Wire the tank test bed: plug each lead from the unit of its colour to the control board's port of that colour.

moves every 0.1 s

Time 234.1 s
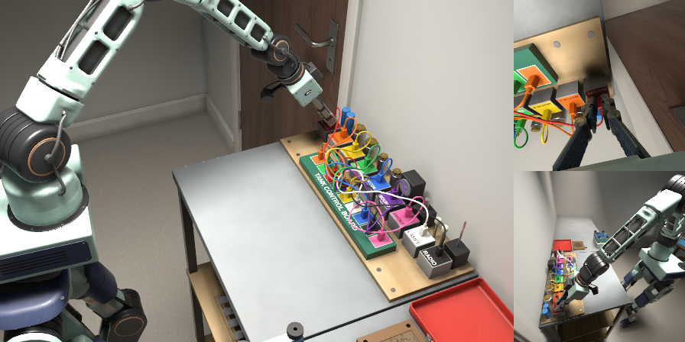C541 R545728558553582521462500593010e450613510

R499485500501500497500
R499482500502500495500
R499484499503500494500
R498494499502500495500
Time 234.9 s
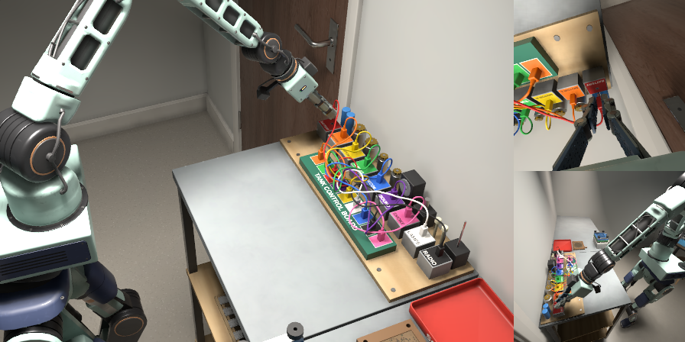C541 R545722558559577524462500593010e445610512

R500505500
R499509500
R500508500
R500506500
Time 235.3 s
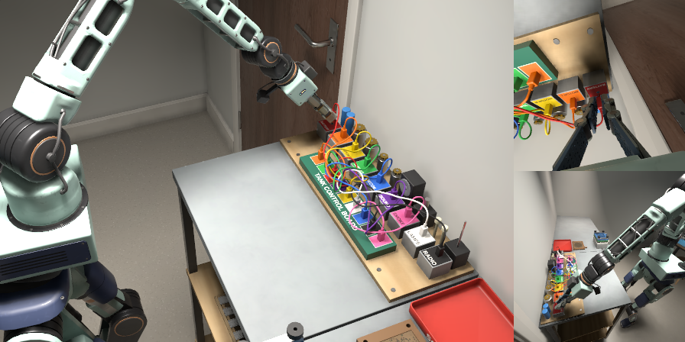C541 R545725558559577524462500593010e446611513

R500505500
R499506500
R499507500
R499510500499500501500
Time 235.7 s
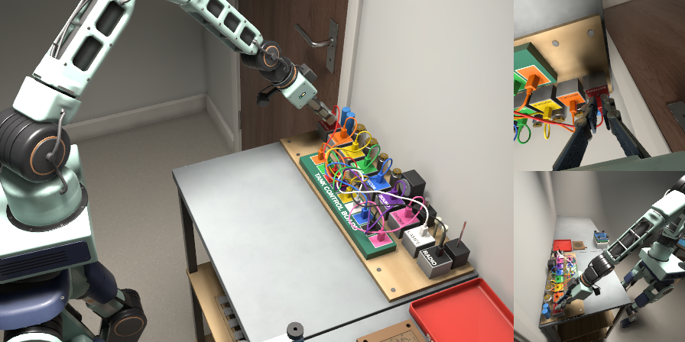C541 R544727558559577524462500592010e446612514

R499514499499500502500
R498518499
R498517499
R498513499498500503500
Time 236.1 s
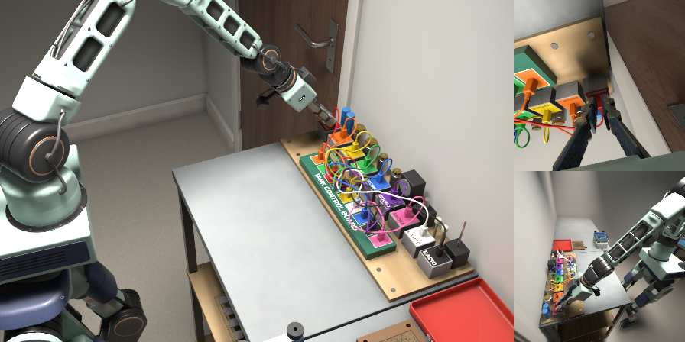C541 R545728558560576525462500592010e446614515

R499509499498500503500
R499504499499500502500
R499501500499500501500
R500500500
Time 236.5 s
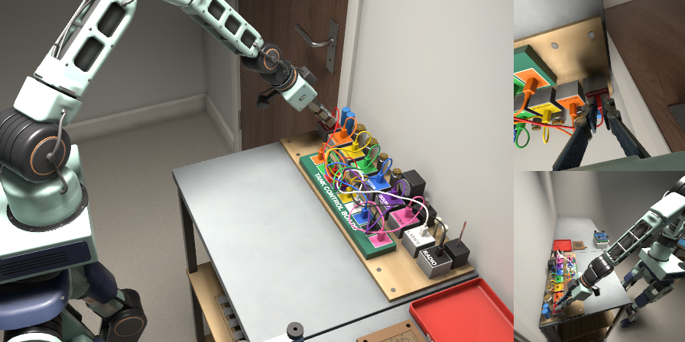C541 R545728558559577524462500592010e446613514

R500499500500500500500
hold
hold
R500499500500500500510
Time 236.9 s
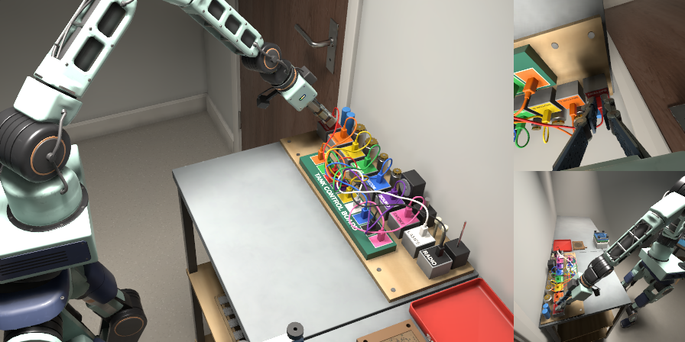C541 R545728558559577524462500592010e446613514

R499499500500500500509
hold
hold
R500500499
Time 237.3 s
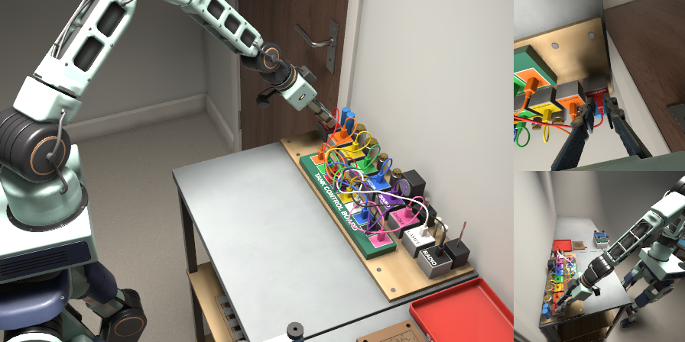C541 R544728558559577524462500592020e446613514

R497495498
R492489497
R485480495
R479473492
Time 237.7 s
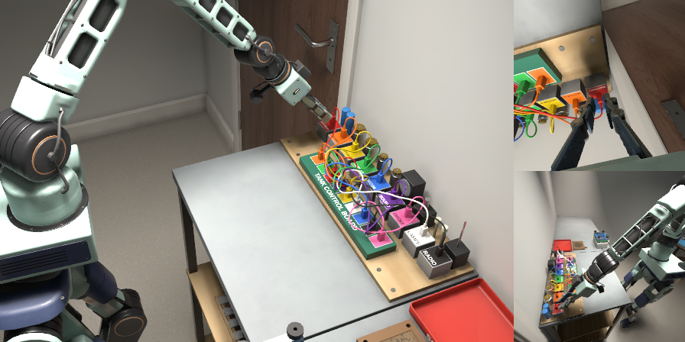C541 R540722556559577524462500592020e442608512

R474467489
R470462488
R467460487
R466464486
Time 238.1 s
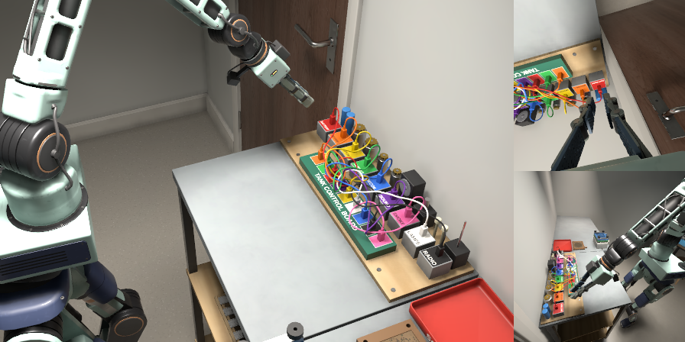C541 R526705551559577525462500592019e428595505

R468469487
R472474489
R481482492
R488489495
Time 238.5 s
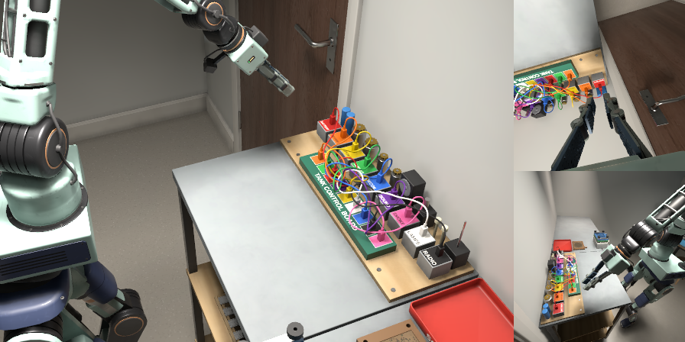C541 R515695546559577525462500592020e415587496

R494494498
hold
hold
hold
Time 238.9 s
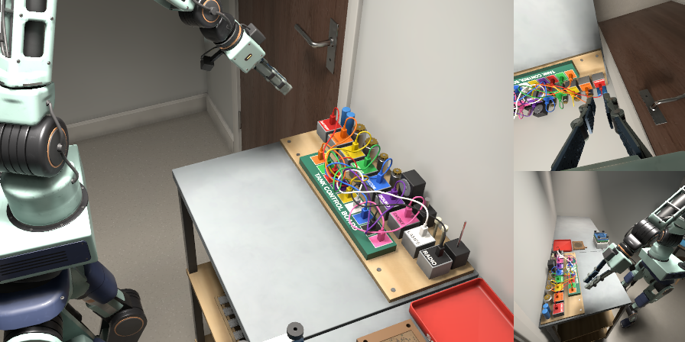C541 R514694546559577524462500593020e413586495

hold
hold
hold
hold
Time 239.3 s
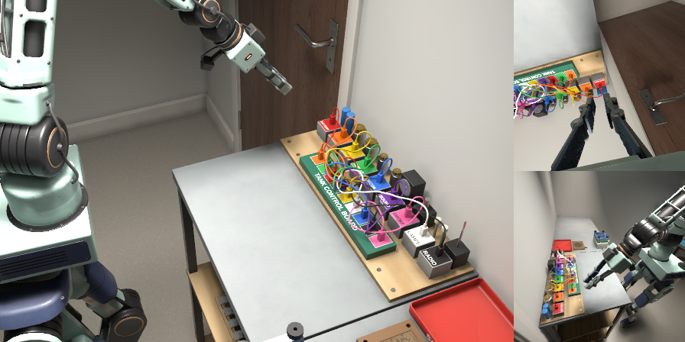C541 R514694546559577524462500593020e413586495

hold
hold
hold
hold
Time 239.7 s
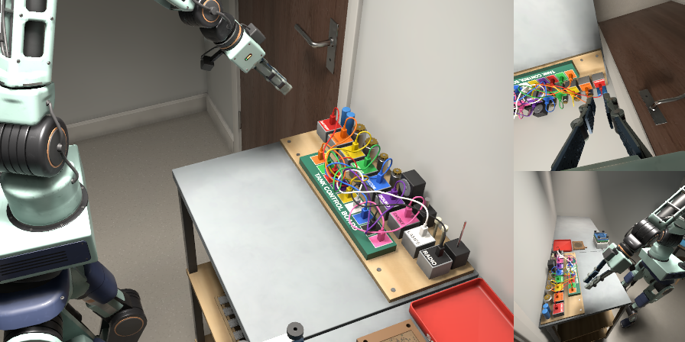C541 R514694546559577524462500593020e413586495

done
